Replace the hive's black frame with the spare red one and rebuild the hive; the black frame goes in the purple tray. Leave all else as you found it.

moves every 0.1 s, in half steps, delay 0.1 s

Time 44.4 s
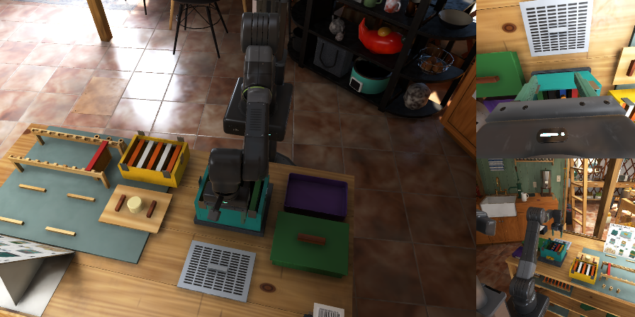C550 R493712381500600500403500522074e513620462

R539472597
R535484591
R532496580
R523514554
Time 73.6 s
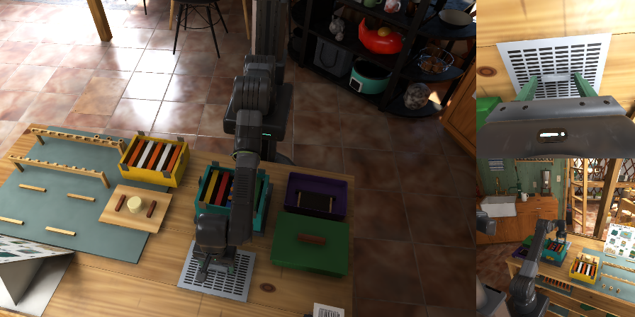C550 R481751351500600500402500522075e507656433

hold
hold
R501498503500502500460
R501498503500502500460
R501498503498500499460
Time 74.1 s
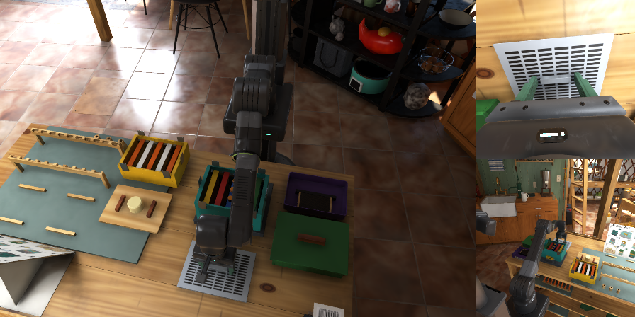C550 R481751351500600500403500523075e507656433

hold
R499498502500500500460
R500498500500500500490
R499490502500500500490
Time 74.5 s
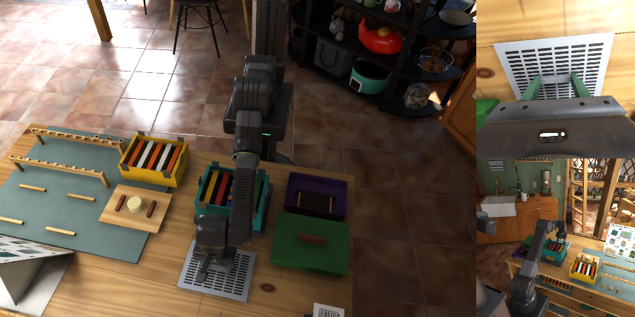C550 R481751351500600500403500522059e506656433

R499470502500500500490
R501446503
R501420507
R501404512
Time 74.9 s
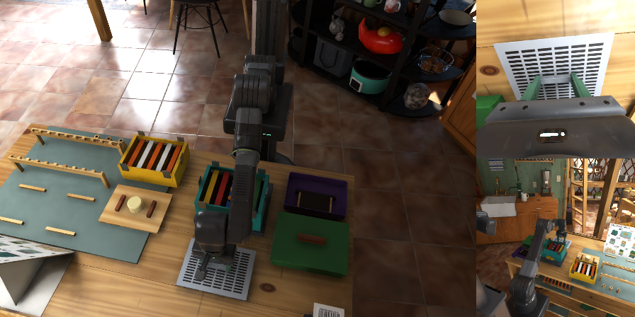C550 R481743351500600500403500522059e507651436

R503398517
R505400525
R508404538
R513412551
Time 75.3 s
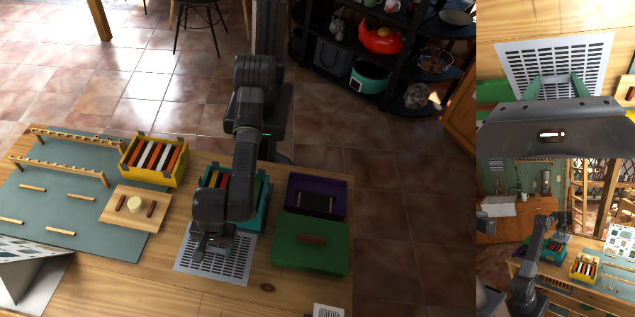C550 R482721356500600500403500522059e508639444

R516426568
R517442582
R521464593
R523484598
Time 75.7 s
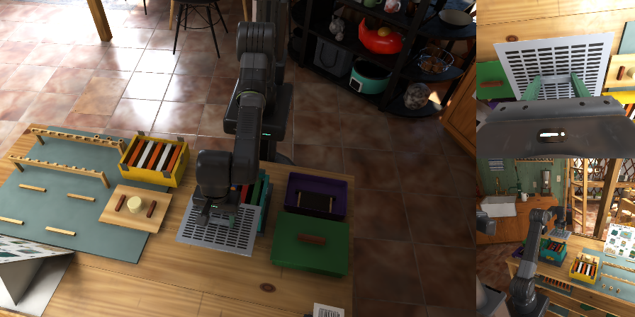C550 R485706371500600499403500523059e511622460

R523496603
R522502600
R520508595
R518516580
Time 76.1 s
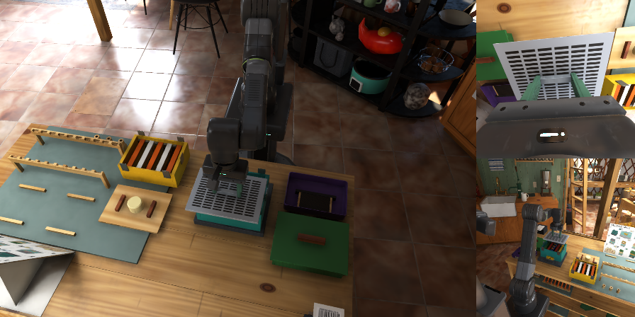C550 R490706393500600499403500522059e513610478

R512524553
R505524527
R502516510
R500508504
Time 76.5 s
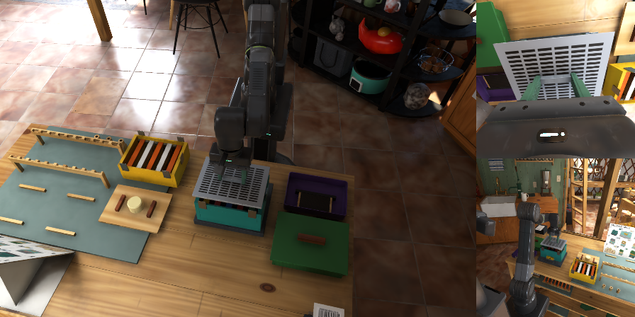C550 R492712403500600500403500523059e514608481

R501502503
hold
hold
hold
R500502500
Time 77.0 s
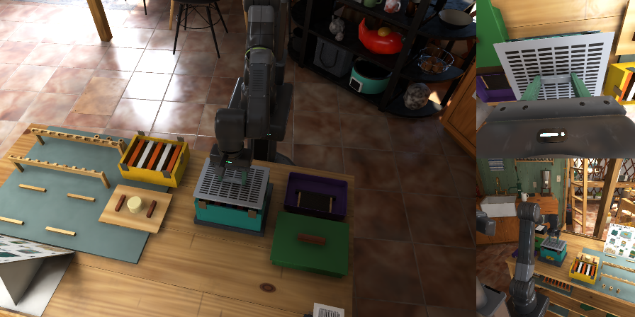C550 R492712403500600500403500523059e514608481

R500508500500498500500
R502514501
R501520503
R501522503
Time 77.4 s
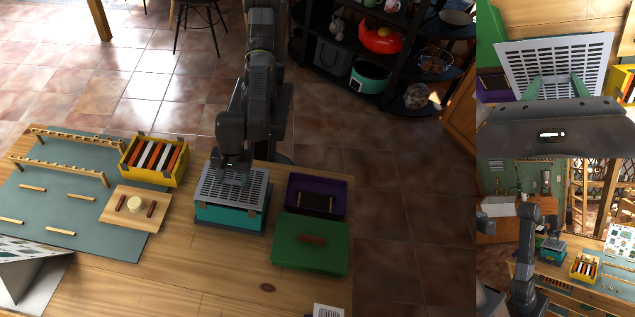C550 R492716403500600500402500522059e514609479

R499520502
R499514502
R499508502
hold
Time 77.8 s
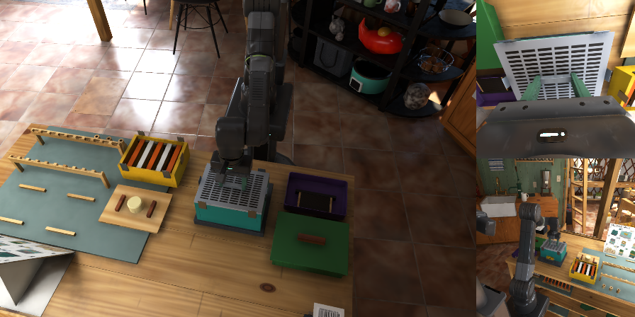C550 R492719403500600500402500522059e514610478

hold
R501502503500500500515
hold
hold
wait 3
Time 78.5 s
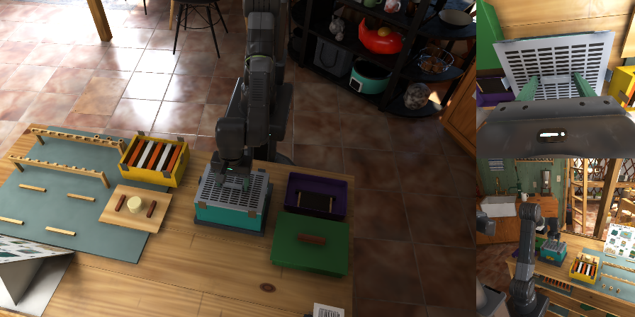C550 R492720403500600500402500522074e514610477

R501486503
R499466502
R489458513
R469466531
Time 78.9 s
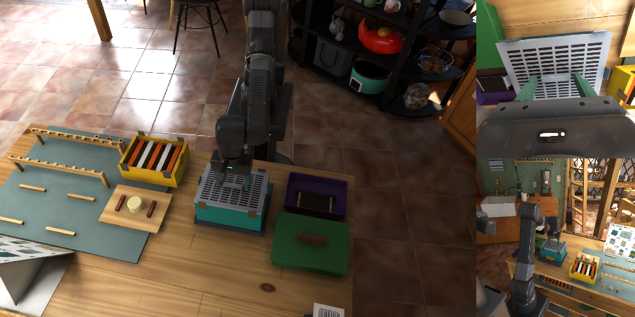C550 R492715403500600500402500522074e514609481

R448478550
R431486567
R423494576
R422498577
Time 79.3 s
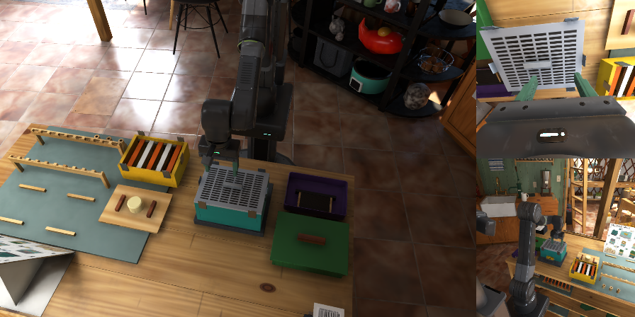C550 R477711417501600500402501522074e509605490

R422500577
R421500579
R421502579
R422504577
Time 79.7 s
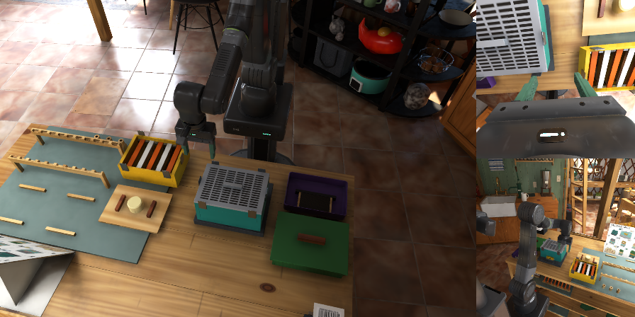C550 R462711432501600500402501522074e505603498

R426512573
R431518567
R447528552
R472536529
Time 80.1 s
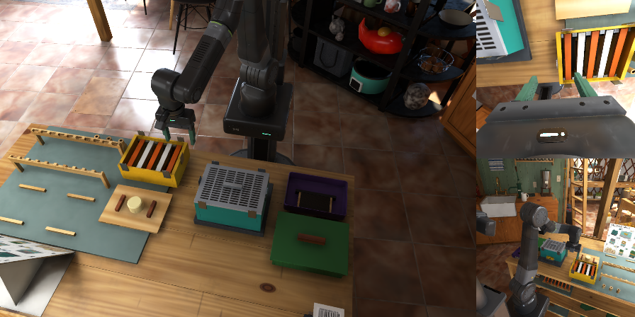C550 R446714447501600500402501522074e499603501

R491534509
R499522502
R502510501
hold
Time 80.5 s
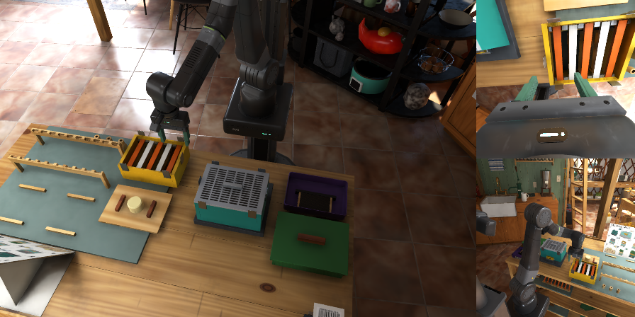C550 R444721450501600500402501522074e497604498

hold
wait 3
R503500499
hold
hold
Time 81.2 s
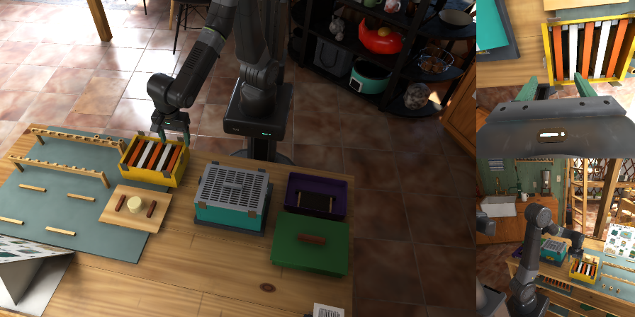C550 R444721449501600500402500522074e497604498

hold
R502498501500500500473
hold
hold
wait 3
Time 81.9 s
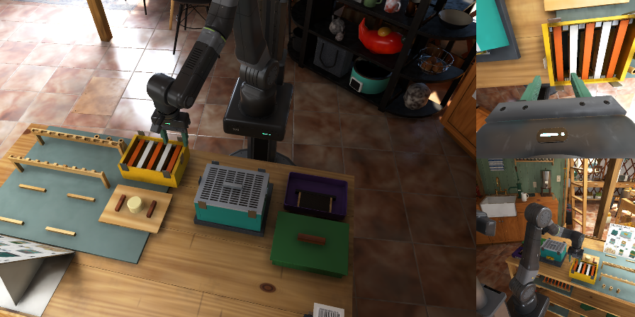C550 R444721449501600500402501522047e497604498

hold
hold
R504514502
R504540502
R502554501
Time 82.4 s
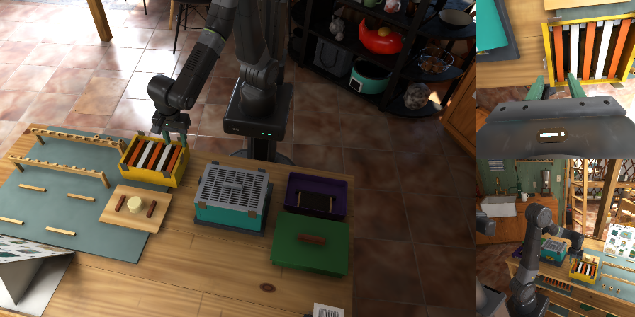C550 R444727449501600500402501522047e496605496

R502554501
R502546501
R502542501
R502538501
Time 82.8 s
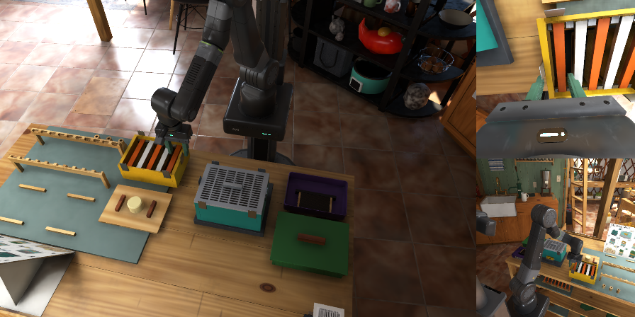C550 R444736449501600500402501522047e491609489

R502538501
R501528503
R501512503
hold
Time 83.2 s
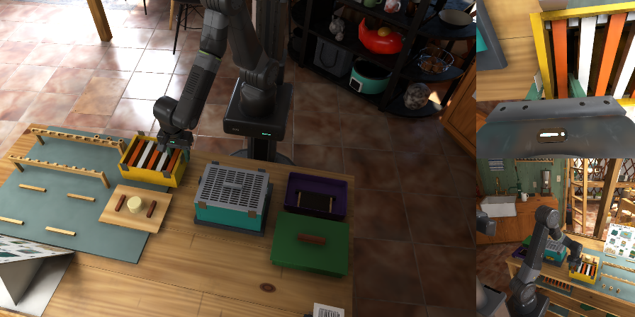C550 R444742449501600500402501522047e489611485

hold
R502498501499500502494
hold
hold
hold
